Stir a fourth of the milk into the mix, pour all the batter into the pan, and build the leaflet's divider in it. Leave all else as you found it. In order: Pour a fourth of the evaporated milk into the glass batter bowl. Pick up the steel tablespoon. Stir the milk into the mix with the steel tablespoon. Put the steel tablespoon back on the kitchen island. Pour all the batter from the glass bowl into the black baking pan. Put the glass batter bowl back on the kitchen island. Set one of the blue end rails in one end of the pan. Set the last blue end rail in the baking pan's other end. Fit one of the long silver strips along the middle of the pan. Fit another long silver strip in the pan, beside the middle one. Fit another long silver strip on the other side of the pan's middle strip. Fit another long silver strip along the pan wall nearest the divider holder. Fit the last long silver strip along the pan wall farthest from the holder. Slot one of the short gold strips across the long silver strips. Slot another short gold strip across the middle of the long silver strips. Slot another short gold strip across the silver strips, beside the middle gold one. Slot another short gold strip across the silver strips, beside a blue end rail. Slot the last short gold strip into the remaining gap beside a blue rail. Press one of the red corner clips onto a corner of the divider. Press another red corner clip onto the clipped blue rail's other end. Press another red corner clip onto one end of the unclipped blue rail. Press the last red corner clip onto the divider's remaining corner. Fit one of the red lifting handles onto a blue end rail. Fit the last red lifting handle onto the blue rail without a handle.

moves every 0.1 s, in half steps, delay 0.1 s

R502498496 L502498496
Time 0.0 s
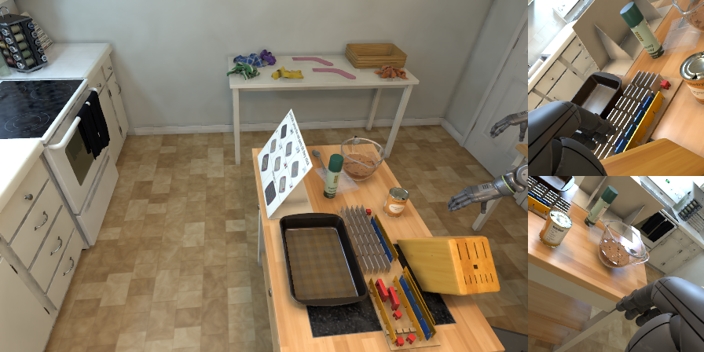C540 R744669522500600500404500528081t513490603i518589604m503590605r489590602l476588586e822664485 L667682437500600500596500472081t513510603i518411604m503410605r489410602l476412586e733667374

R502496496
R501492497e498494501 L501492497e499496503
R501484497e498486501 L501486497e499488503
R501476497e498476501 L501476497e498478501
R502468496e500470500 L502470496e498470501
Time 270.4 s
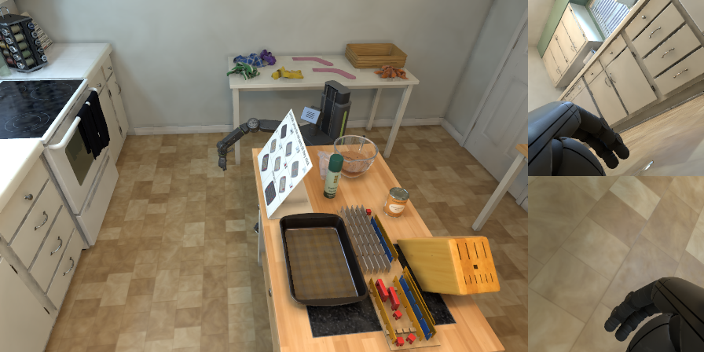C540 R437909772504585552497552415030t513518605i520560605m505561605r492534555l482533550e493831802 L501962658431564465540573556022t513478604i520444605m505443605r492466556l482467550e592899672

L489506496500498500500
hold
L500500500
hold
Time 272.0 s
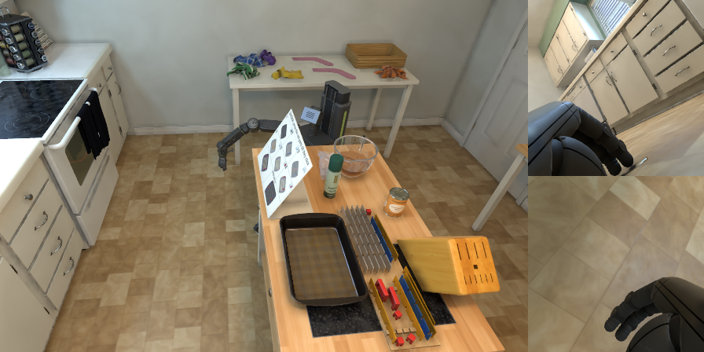C540 R437909772504585552497552415030t513518605i520560605m505561605r492534555l482533550e493831802 L499964656432564464539573556008t513472604i520453606m505451605r492466556l482467550e587898676

Lm500505500
Lt500499500i500501500
Lt501483493i497509496m499507496r500500498l500500499
Lt504469483i496515491m498513491l501500498
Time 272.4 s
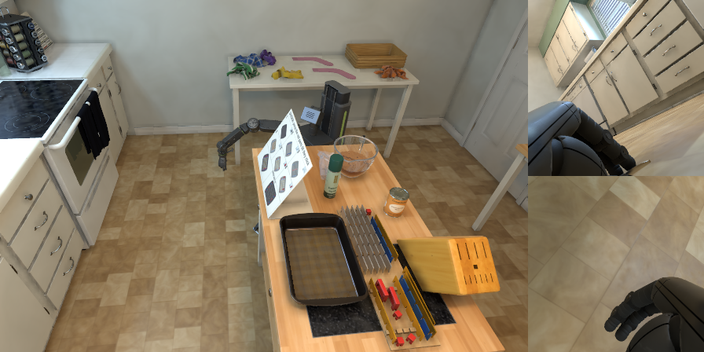C540 R437909772504585552497552415030t513518605i520560605m505561605r492534555l482533550e493831802 L499964656432564464539573556002t513470605i520457606m506456605r492466556l482467550e587898676

Lt506462475i495519489m498517488r500500497
Lt506465477i496519489l501500498
Li495520489m497517489r500500498l501500498
Lt506466478r500500498
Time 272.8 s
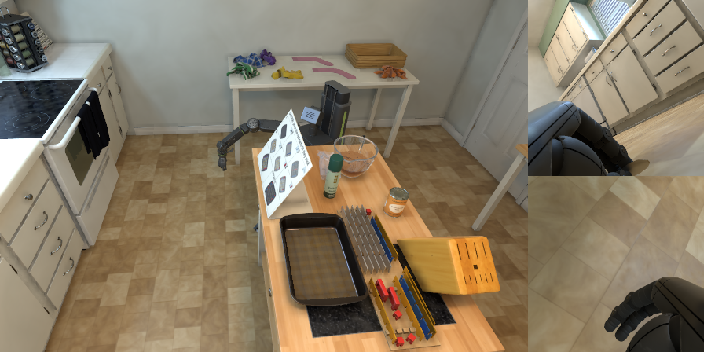C540 R437909772504585552497552415030t513518605i520560605m505561605r492534555l482533550e493831802 L499964656432564464539573556000t513466603i519458605m506457604r492466553l483467548e587898676

Lm498518488r500500498l500500498
hold
Lr500500498l500500498
hold
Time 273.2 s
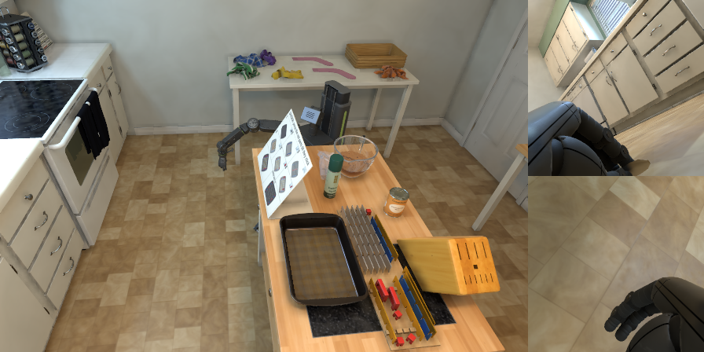C540 R437909772504585552497552415030t513518605i520560605m505561605r492534555l482533550e493831802 L499964656432564464539573556000t513466603i520458605m505457604r492467551l483467546e587898676

hold
L500484500r500499498l500499499
L500470500e519496461
L500458500
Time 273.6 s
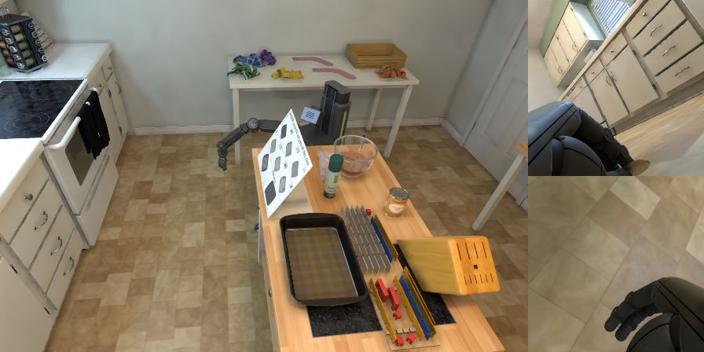C540 R437909772504585552497552415030t513518605i520560605m505561605r492534555l482533550e493831802 L499964656432564464539573556000t513466603i520458605m505457604r492467549l482467545e588898675

L500454500
L500454500i494520488r499499499l500499499
L500456500498500501500
L500470500
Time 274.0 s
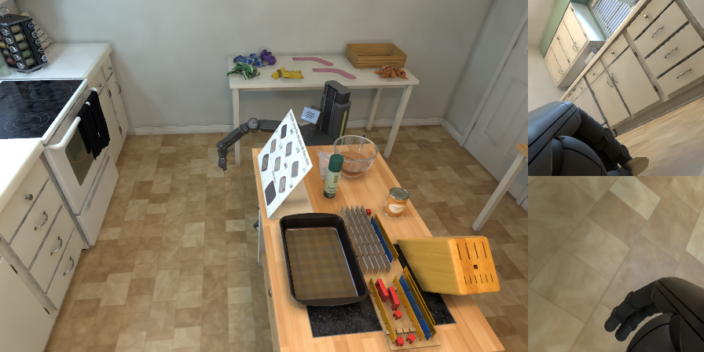C540 R437909772504585552497552415030t513518605i520560605m505561605r492534555l482533550e493831802 L499957657432564464539573556000t513466603i520458605m505457604r492466548l482466544e592898667

hold
hold
hold
L501498502
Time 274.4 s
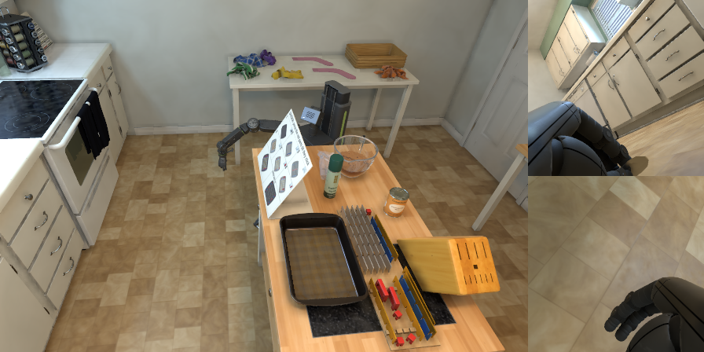C540 R437909772504585552497552415030t513518605i520560605m505561605r492534555l482533550e493831802 L499953656432563464539573556000t513466603i520458605m505458604r491465547l482465543e594897665

Li494521487m498516489r500499499
hold
hold
L500498500499500498500
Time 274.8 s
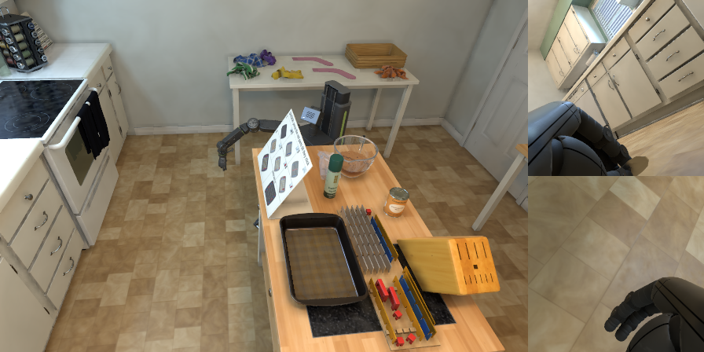C540 R437909772504585552497552415030t513518605i520560605m505561605r492534555l482533550e493831802 L499953657432563464539574556000t513466603i520458605m505457604r491464547l482465543e594897665

hold
hold
hold
hold
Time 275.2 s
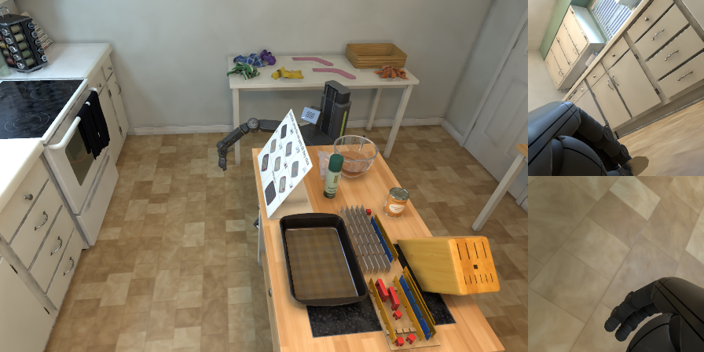C540 R437909772504585552497552415030t513518605i520560605m505561605r492534555l482533550e493831802 L499953657432564463539574555000t513466603i520458605m506457604r491464547l482465543e594897665

hold
hold
hold
hold
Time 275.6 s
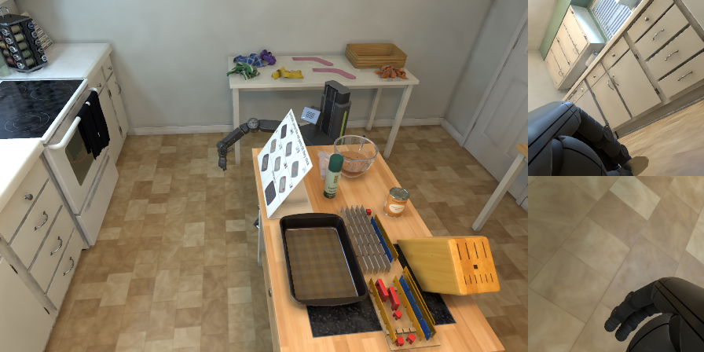C540 R437909772504585552497552415030t513518605i520560605m505561605r492534555l482533550e493831802 L499953657432564463539573555000t513466603i520458605m506457604r491464547l482465543e594897665

hold
hold
hold
hold
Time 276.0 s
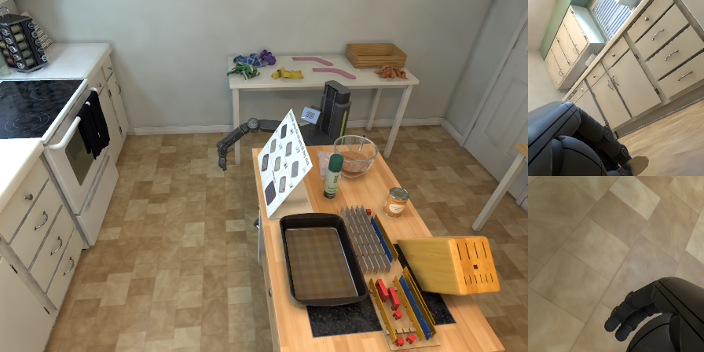C540 R437909772504585552497552415030t513518605i520560605m505561605r492534555l482533550e493831802 L499953657432564463539573555000t513466603i520458605m506457604r491464547l482465543e594897665

hold
hold
hold
hold
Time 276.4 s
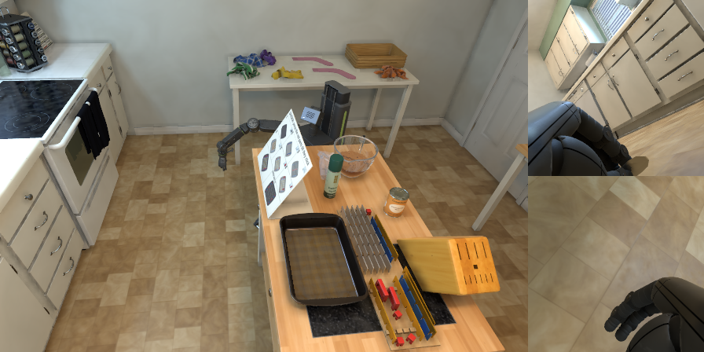C540 R437909772504585552497552415030t513518605i520560605m505561605r492534555l482533550e493831802 L499953657432564463539573555000t513466603i520458605m506457604r491464547l482465543e594897665

hold
hold
Lt504466479l500499500
hold
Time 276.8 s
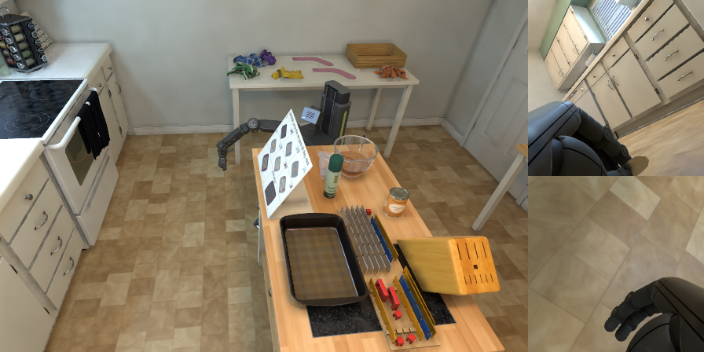C540 R437909772504585552497552415030t513518605i520560605m505561605r492534555l482533550e493831802 L499953657432564463539573555000t513466603i520458605m506457604r491464547l482465543e594897665

hold
hold
hold
hold
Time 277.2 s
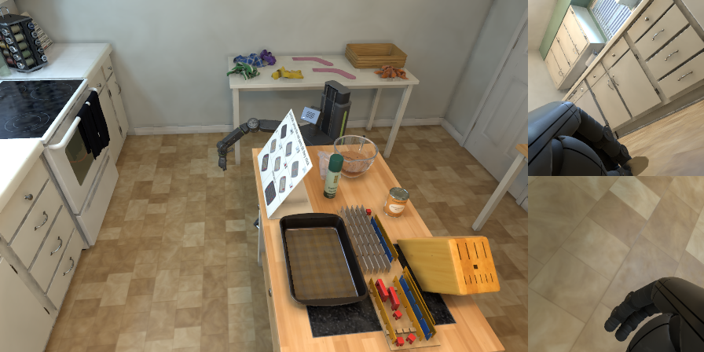C540 R437909772504585552497552415030t513518605i520560605m505561605r492534555l482533550e493831802 L499953657432564463539573555000t513466603i520458605m506457604r491464547l482464543e594897665

hold
hold
hold
hold
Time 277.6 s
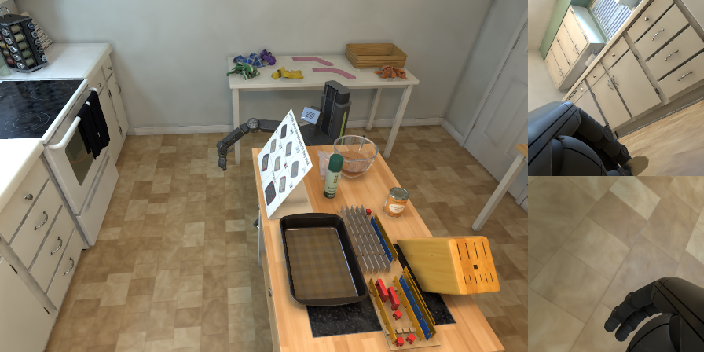C540 R437909772504585552497552415030t513518605i520560605m505561605r492534555l482533550e493831802 L499953657432564463539573555000t513466603i520458605m506457604r491464547l482464543e594897665

hold
hold
hold
hold
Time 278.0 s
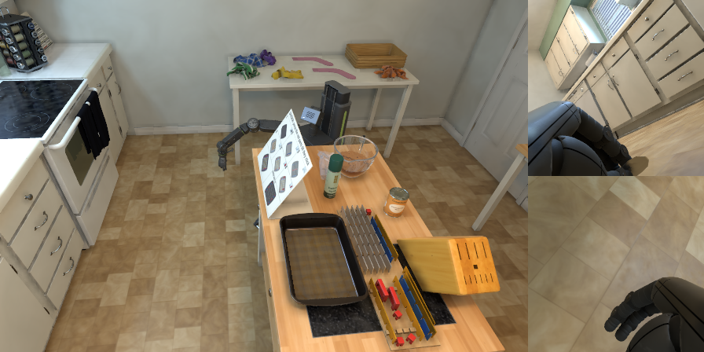C540 R437909772504585552497552415030t513518605i520560605m505561605r492534555l482533550e493831802 L499953657432564463539573555000t513466603i520458605m506457604r491464547l482464543e594897665

hold
hold
hold
hold
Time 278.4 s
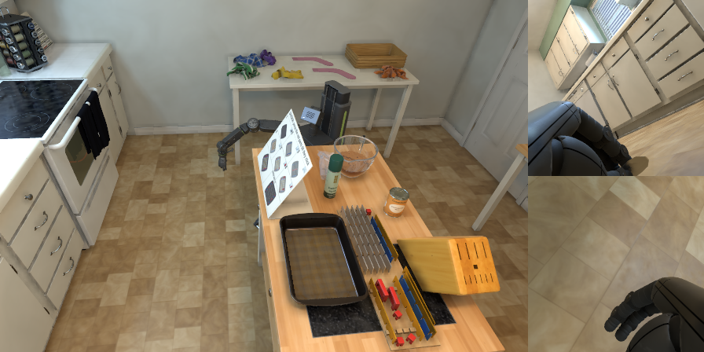C540 R437909772504585552497552415030t513518605i520560605m505561605r492534555l482533550e493831802 L499953657432564463539573555000t513466603i520458605m506457604r491464547l482464543e594897665

L500456500501500502500
L500414500504500502500i493522487e529482449
L502388499514500509500e538476437
L503390498522500516500e536476444
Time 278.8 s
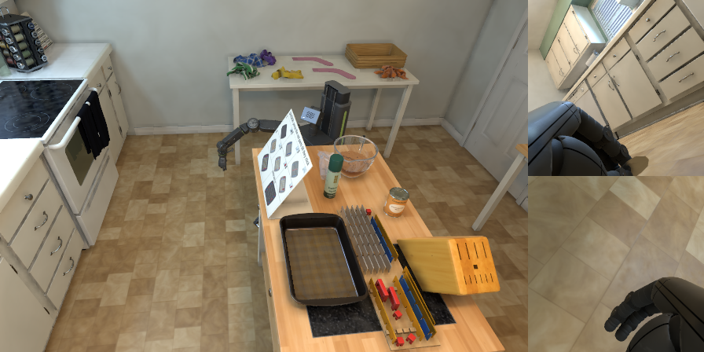C540 R437909772504585552497552415030t513518605i520560605m505561605r492534555l482533550e493831802 L499947657432564464539573556000t513466603i520458605m506457604r491464547l482464543e597896661

L505404496531498522500e531482457
L505418496533498525500e526486468
L504430499536498526500
L504436499536498526500
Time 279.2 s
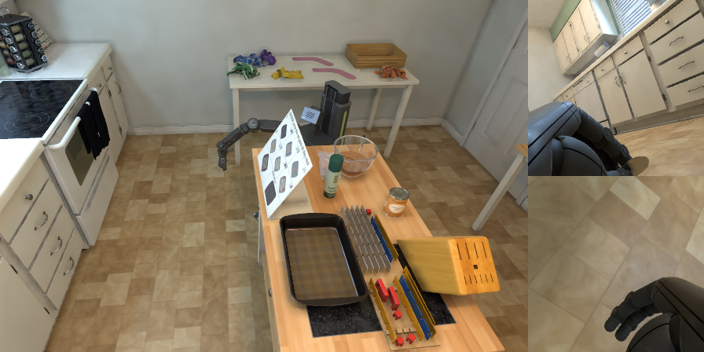C540 R437909772504585552497552415030t513518605i520560605m505561605r492534555l482533550e493831802 L500930657426561474531567568000t513466603i520458605m506457604r491464547l482464543e603892653

L504438499536498526500
L504440499536498526500
L504440499536500526500
L504440499536498526500t504467480i493522486
